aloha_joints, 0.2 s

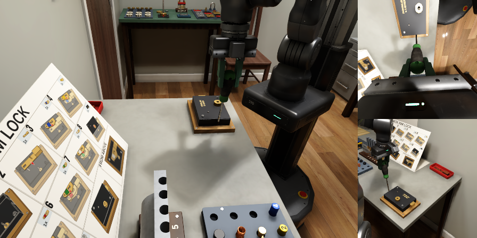R joints -12 19 95 6 61 -51, 477 44 196, 6 11 -99, -86 50 0, 32. Torso joints 415. Base. Camera 942 434 489, -50 -65 -58, -81 59 3
[-0.207, 0.334, 1.660, 0.110, 1.068, -0.884, 0.29, 0.415, 0.000, 0.000, 0.000]

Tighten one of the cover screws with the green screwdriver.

[-0.202, 0.324, 1.684, 0.017, 1.118, -0.847, 0.24, 0.416, 0.000, 0.000, 0.000]
